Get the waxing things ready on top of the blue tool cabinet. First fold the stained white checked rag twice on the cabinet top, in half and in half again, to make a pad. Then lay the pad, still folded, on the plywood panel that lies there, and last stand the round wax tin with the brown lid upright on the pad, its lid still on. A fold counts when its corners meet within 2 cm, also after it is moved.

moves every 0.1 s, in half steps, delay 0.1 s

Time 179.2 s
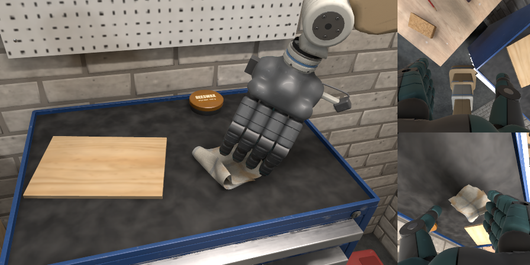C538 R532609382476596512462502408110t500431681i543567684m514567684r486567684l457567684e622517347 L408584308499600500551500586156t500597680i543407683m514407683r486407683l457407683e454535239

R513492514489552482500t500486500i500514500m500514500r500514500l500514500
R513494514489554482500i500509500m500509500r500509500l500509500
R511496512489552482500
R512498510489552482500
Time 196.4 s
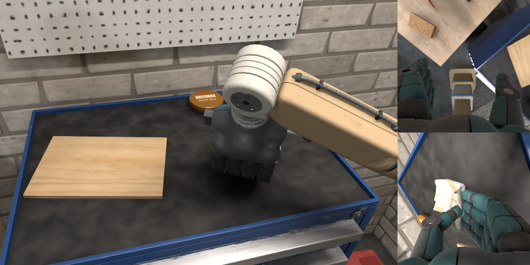C538 R526618375511588545478547414000t500485681i543507684m514507684r486507684l457507684e595584323 L408584307499600500550500586156t500597680i543407683m514407683r486407683l457407683e454535239

R498494477530484496500
R498494477533486495500
R498494477535486496500
R498494477534486497500
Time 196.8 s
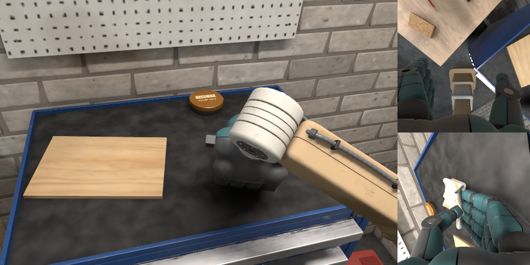C538 R526617372507576564491565424000t500485681i543507684m514507684r486507684l457507684e594595301 L409584307499600500550500586156t500597680i543407683m514407683r486407683l457407683e454535239

R500494477530488496500
R500496485520492497500
hold
hold
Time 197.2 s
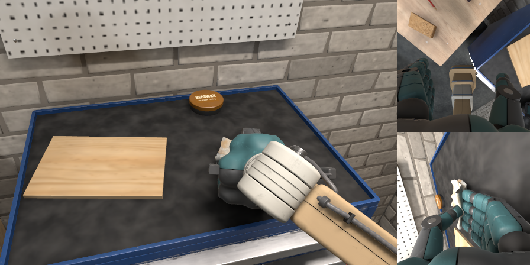C538 R525616368502562579499579438000t500485681i543507684m514507684r486507684l457506684e592600276 L409584307499600500550500586156t500597680i543407683m514407683r486407683l457407683e455535239

R501498498
hold
hold
R500494492498500501500t500510496i500497499m500497499r500497499l500497499
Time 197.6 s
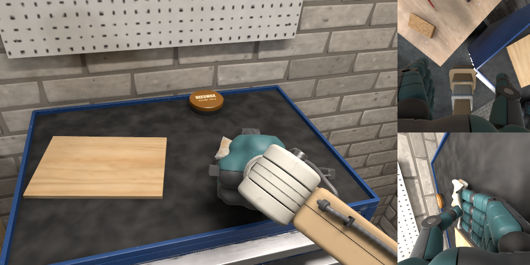C538 R525616368502561579499579439000t500485681i543507684m514507684r486507684l457506684e592600275 L409584308499600500551500586156t500597680i543407683m514407683r486407683l457407683e455535239

R500492492494500500500t500494499i500512501m500512501r500512501l500512501
R501488490485500502500t500471501i500527502m500527502r500527502l500536502
R501486488475500501500t500457500i500542500m500542500r500542500l500542500
R500482487468500501500t500464500i500532499m500532499r500532499l500532499
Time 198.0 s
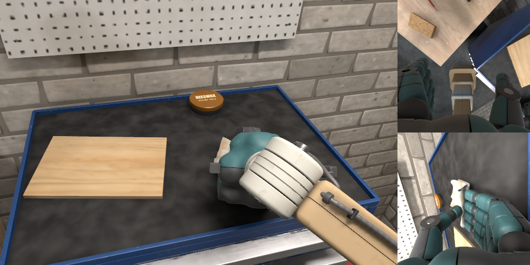C538 R525615367502566575498575434013t500479681i543518685m514518685r486518685l457518685e593600280 L408584307499600500550500586156t500597680i543407683m514407683r486407683l457407683e455535239

R498476491464500502500t500475499i500520498m500520498r500520498l500520498
R499472502462500501500i500511498m500511498r500511498l500511498
R502468515463500500500
R504472528463500500500
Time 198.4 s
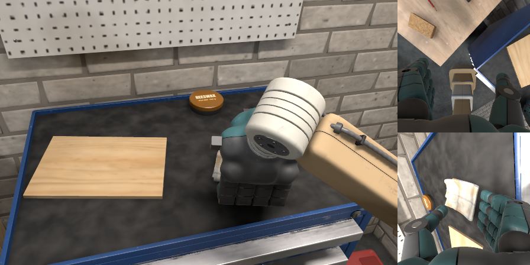C538 R525611365500582557498557418081t500445681i543552684m514552684r486552684l457552684e598591309 L409584308499600500551500586156t500597680i543407683m514407683r486407683l457407683e455535239

R506476537463500500500
R505482541462500501500
R502486542460502501500
R502492536462502501500
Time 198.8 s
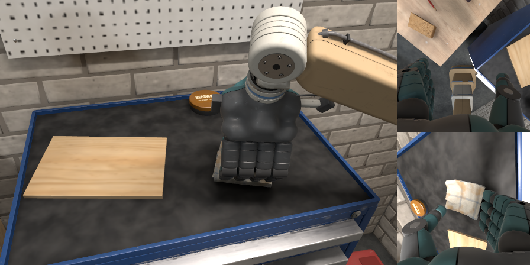C538 R525608373501595532498532405087t500442681i543555683m514555683r486555683l457555683e604564339 L409584308499600500551500586156t500597680i543407683m514407683r486407683l457407683e455535239

R502496530466500503500
R504496516480500503500
R503494503495500503500
hold
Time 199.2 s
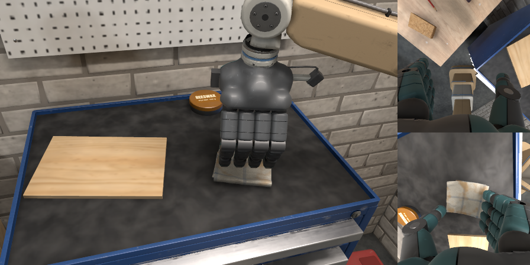C538 R525608379501600508497508400087t500442681i543555683m514555683r486555683l457555683e603552347 L408584308499600500550500586156t500597680i543407683m514407683r486407683l457407683e454536239

hold
R502506494498504499500t500497499i500503500m500503500r500503500l500503500
R500516492494510500500t500491499i500509500m500509500r500509500l500509500
R500520492494512500500t500491499i500509500m500509500r500509500l500509500
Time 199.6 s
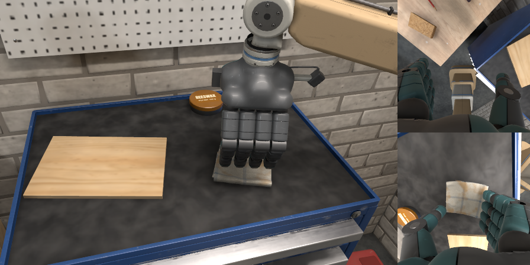C538 R526609379500600507496507400088t500441681i543555683m514555683r486555683l457555683e603553347 L409584307499600500550500586156t500597680i543407683m514407683r486407683l457407683e454536239

R503518490496512501500t500493500
R503518488496512501500
R505516489494510500500
R504508493496506501500
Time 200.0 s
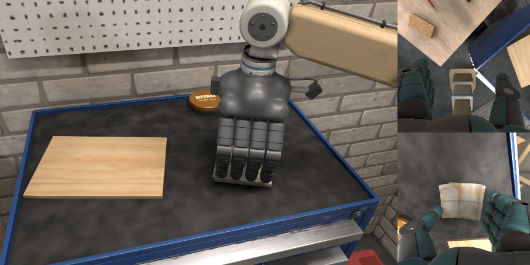C538 R526614377500600502487502401104t500434680i543564683m514564683r486564683l457564683e602557345 L408584308499600500550500586156t500597680i543407683m514407683r486407683l457407683e454536239

R501500496t500499500
hold
hold
R501498498
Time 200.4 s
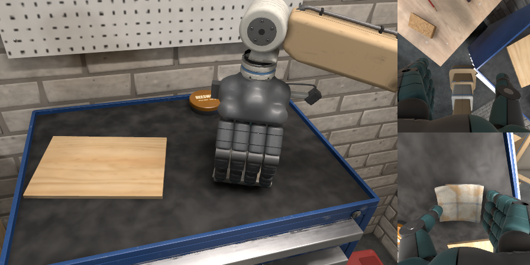C538 R526616377500600500484500401105t500433680i543564683m514564683r486564683l457564683e602558345 L408584308499600500550500586156t500597680i543407683m514407683r486407683l457407683e454536239

R502508499
R503518497
R503516497
R502504499502500501500
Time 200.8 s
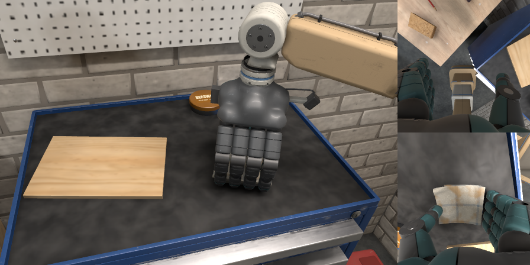C538 R526619377500600500484500401105t500433680i543564683m514564683r486564683l457564683e602559343 L408584308499600500550500586156t500597680i543407683m514407683r486407683l457407683e454536239

R501498496
R501498496
hold
hold
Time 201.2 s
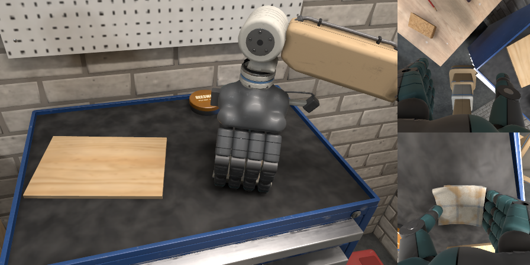C538 R526620377500600501484501401105t500433680i543564683m514564683r486564683l457564683e602561343 L408584307499600500550500586156t500597680i543407683m514407683r486407683l457407683e454536239

hold
R501496496
R501498496
hold
R503500497
hold
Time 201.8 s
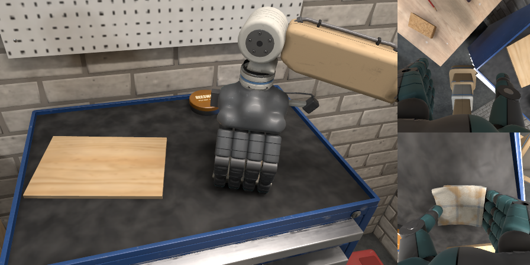C538 R526620377500600501484501401105t500433680i543564683m514564683r486564683l457564683e602561343 L408584308499600500550500586156t500597680i543407683m514407683r486407683l457407683e454536239

hold
hold
R501496498
R501498498
hold
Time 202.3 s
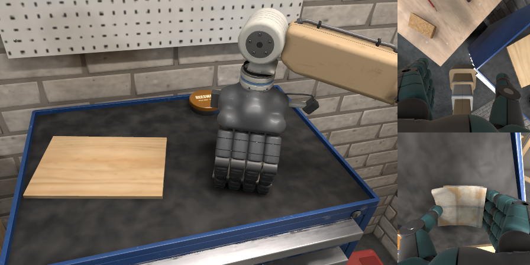C538 R526621377500600501484501401105t500433680i543564683m514564683r486564683l457564683e602561342 L408584308499600500550500586156t500597680i543407683m514407683r486407683l457407683e454536239

R503498497
R503498497
hold
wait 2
R501498498
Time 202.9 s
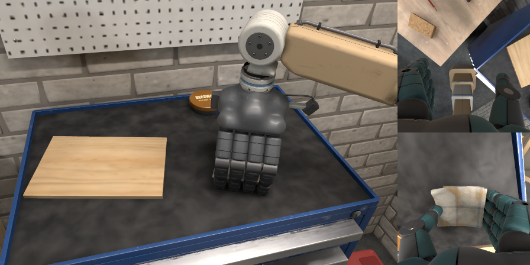C538 R526621377500600501484501401105t500433680i543564683m514564683r486564683l457564683e602562342 L408584307499600500550500586156t500597680i543407683m514407683r486407683l457407683e454536239

hold
R501498496
R501498496
hold
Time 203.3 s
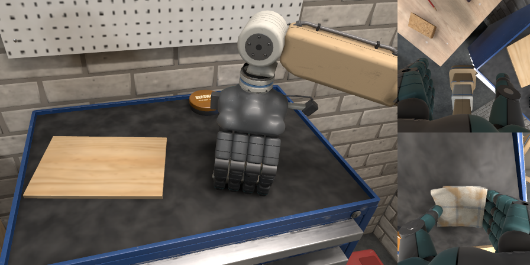C538 R526622377500600501484501401105t500433680i543564683m514564683r486564683l457564683e601562342 L408584308499600500550500586156t500597680i543407683m514407683r486407683l457407683e454536239

hold
Rt500499500
R503498497
hold
R501500496t500499500
hold
Ri500501500m500501500
Rt500499500i500501501
Rm500501501r500501501l500501501
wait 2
Rt500503500i500497500m500497500r500497500l500497500
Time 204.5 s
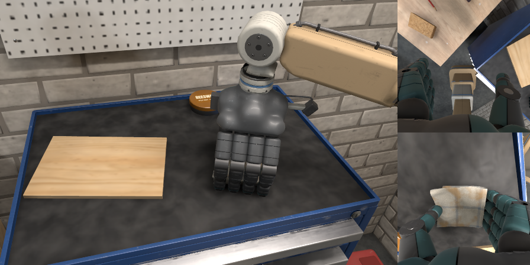C538 R526622377500600500484500401106t500432680i543564684m514564684r486564684l457564684e601562342 L409584307499600500551500586156t500597680i543407683m514407683r486407683l457407683e454535239

R502498494t500509500i500491500m500491500r500491500l500491500
R502498492t500512500i500489500m500489500r500489500l500489500
R502498492t500502500i500501500m500501500r500501500l500501500
R502500492t500507500i500499500m500499500r500499500l500499500
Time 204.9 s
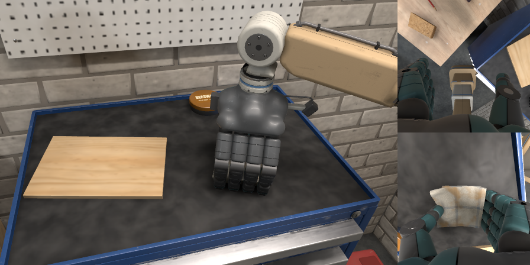C538 R526622376500600500484500401095t500437680i543558684m514558684r486558684l457558684e601562342 L408584307499600500550500586156t500597680i543407683m514407683r486407683l457407683e454535239

R501500490500500500500t500511500i500496500m500496500r500496500l500496500
R501498490t500513500
R501498490t500511499i500495499m500495499r500495499l500495499
R501500490t500510499i500494499m500494499r500494499l500494499
